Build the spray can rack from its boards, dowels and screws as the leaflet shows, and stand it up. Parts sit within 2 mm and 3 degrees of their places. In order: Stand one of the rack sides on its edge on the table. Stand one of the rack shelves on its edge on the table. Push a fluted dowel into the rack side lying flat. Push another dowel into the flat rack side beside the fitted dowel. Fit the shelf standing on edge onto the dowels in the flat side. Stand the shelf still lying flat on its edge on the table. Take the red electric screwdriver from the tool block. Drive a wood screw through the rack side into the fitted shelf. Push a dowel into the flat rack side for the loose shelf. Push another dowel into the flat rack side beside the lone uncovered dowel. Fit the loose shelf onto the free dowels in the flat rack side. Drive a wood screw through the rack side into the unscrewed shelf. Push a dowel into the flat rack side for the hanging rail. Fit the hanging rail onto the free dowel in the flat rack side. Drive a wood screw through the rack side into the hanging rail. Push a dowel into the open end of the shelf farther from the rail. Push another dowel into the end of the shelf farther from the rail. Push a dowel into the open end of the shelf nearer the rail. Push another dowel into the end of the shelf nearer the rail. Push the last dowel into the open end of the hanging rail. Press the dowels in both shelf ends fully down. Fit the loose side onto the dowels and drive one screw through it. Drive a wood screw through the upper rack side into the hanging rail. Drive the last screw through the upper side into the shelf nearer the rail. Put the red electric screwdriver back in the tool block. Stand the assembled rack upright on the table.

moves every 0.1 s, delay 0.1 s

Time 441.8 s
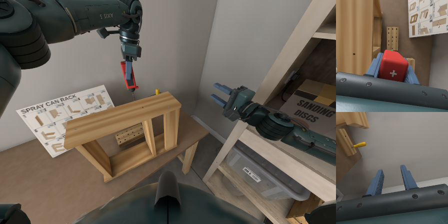C542 R541558348451499587501400500040e626562251 L453554364475596489459500591042e431506303 E500542

L501540498500470500500
L501540498500470500500
L501540498500470500500
L501539498500470500500e498517505
L502539499500471500500
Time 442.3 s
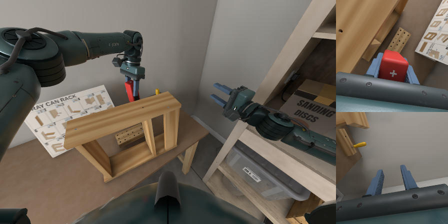C542 R541558348451499587501400500040e626562251 L453576363484596478418500557042e430517307 E500542

L502539499501471500500
L502539499501471500500
L501535500500473500500
L502531500500476500500
L502525500500481500500
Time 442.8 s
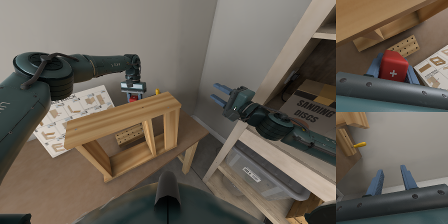C542 R541558348451499587501400500040e626562251 L454596362497596473400500510042e428527309 E500542

L501519499500485500500
L501512500500490500500
L501508500500494500500
L500503500500497500500
hold
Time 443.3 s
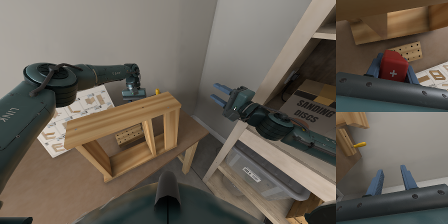C542 R541558348451499587501400500040e626562251 L455604362503596472401500489042e427533309 E500542

hold
hold
hold
L501502503
L502506505
L503508504
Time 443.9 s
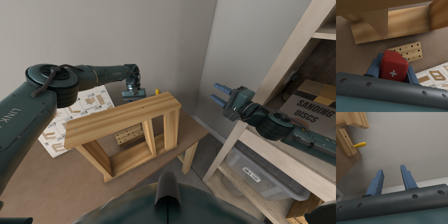C542 R541558348451499587501400500040e626562251 L455605363503596473401500488042e427534309 E500542

L502507502
L500507500
L500509500
L500510500
hold
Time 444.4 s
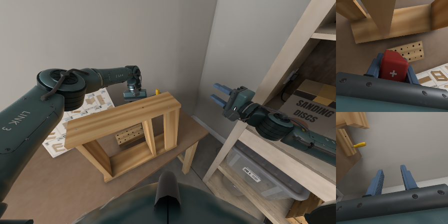C542 R541558348451499587501400499040e625562251 L455607364503596472401500488042e430537311 E500542

hold
L499508500
L500502500
L500494501
L500486501
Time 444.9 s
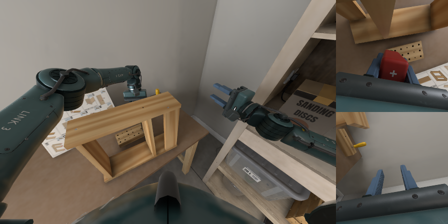C542 R541558348451499587501400500040e626562251 L455606364503596472401500489042e430536310 E500542

L500480500
L500481499
L500484499
L500484500
L500483500
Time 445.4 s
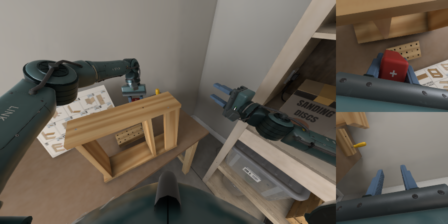C542 R541558348451499587501400500040e626562251 L455598364503596473401500489042e428531309 E500542

L500485500
L500490500
L500496500
L500498500
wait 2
L500515499
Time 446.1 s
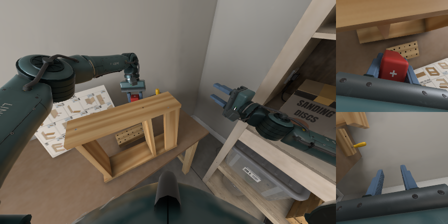C542 R541558348451499587501400500040e626562251 L455593364503596472401500489042e428529309 E500542

L500529499
L500530499500500500500
L500517500
L500507499
hold
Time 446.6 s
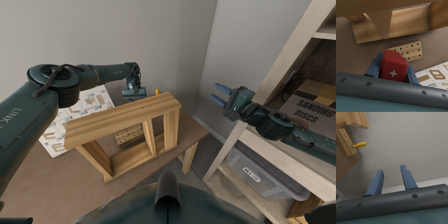C542 R541558348451499587501400500040e626562251 L455604363503596473401500489042e428534309 E500542

hold
hold
L501503501
L501507501
L501508500
L500506500
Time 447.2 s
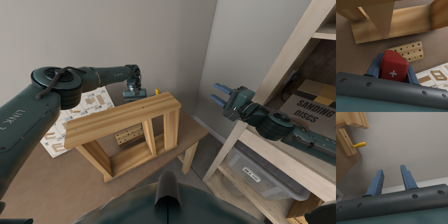C542 R541558348451499587501400500040e626562251 L456606364503596473401500489042e429536310 E500542

L500508500
L500510500
hold
hold
hold
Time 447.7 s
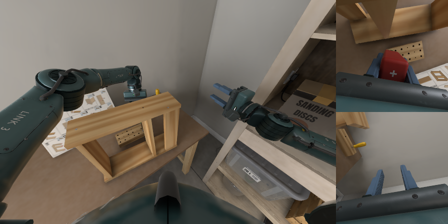C542 R541558348451499587501400499040e625562251 L456607364503596473401500488042e430537310 E500542

L500509500
L500503500
L500495501
L500487501
L500480500
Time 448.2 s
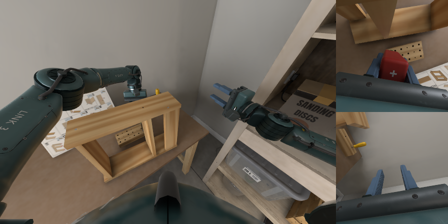C542 R541558348451499587501400500040e626562251 L456606364503596473401499489042e429536310 E500542

L500480499
L500483499
L500484500
L501483500e501490499
L501485500e502490499
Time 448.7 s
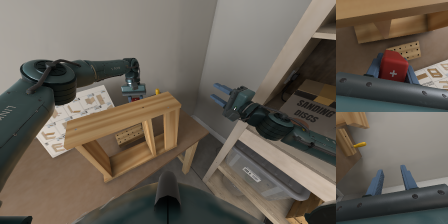C542 R541558348451499587501400500040e626562251 L455597364503596473401500489042e428531309 E500542

L500489500e501493499
Le501497500
hold
hold
hold
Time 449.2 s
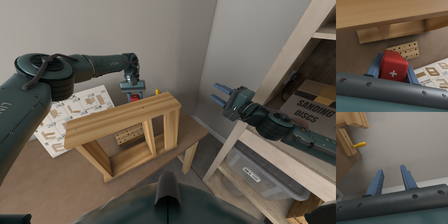C542 R541558348451499587501400500040e626562251 L455593364503596473401500489042e428528309 E500542

L500515500
L500529499
L500530499
L500517500
L500507500
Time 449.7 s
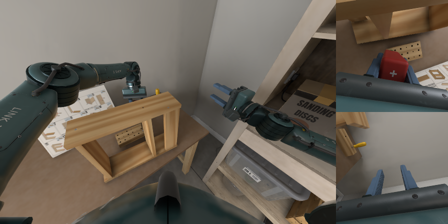C542 R541558348451499587501400500040e626562251 L456603363503596472401500489042e429533309 E500542

hold
hold
hold
L500503500
L500507500
L500509500
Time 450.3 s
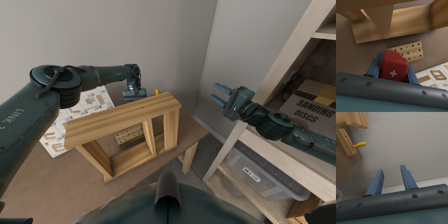C542 R541558348451499587501400500040e626562251 L455605364503596473401500489042e429534310 E500542

L500507501
L500509500
L500511500
L500512500
hold
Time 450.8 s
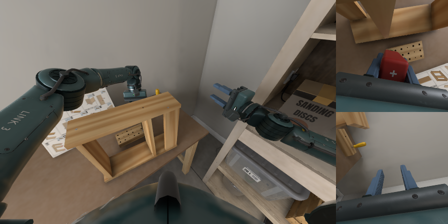C542 R541558348451499587501400499040e625562251 L455607364503596473401500488042e430536311 E500542

hold
L500511500
L500504500
L501496500
L501488500
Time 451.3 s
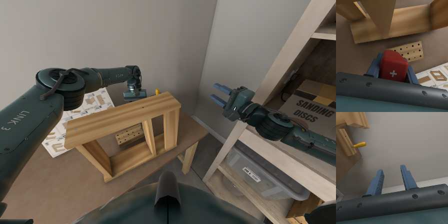C542 R541558348451499587501400500040e625562251 L455606364502596472401499488042e430536310 E500542

L500481500
L500480500
L500483500
L500483500
L500482500
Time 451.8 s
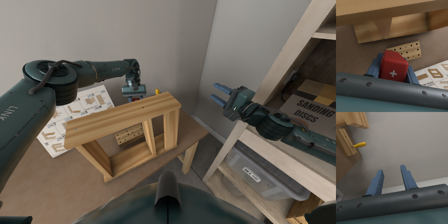C542 R541558348451499587501400500040e626562251 L455598364503596473401500489042e428531309 E500542

L500485500
L500490500
L500495499
hold
L500499500
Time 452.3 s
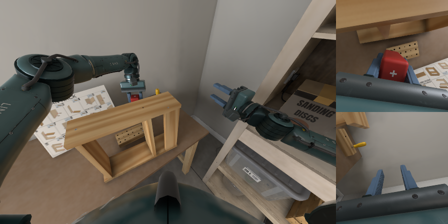C542 R541558348451499587501400500040e626562251 L455593363503596473401500489042e428528309 E500542

hold
hold
L500515500
L500529499
L500530499
L500517500
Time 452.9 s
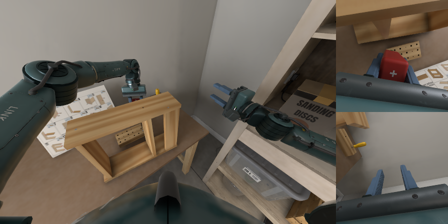C542 R541558348451499587501400500040e626562251 L455601363503596473401500489042e428532309 E500542

L500507500
hold
L500499500
hold
L500499500
L501503500
L501507500
